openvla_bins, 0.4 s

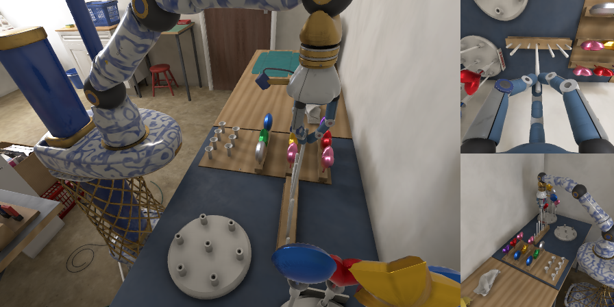R 156 -37 478, 8 77 64, 69 -50 52, 3, tips 0 -8 147, 9 4 148, -9 4 148. Base. Camera 600, -7 -76 -64

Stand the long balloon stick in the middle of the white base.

104 131 120 128 128 128 0 128 128 128 128 128 128 128 128 128 128 128 128
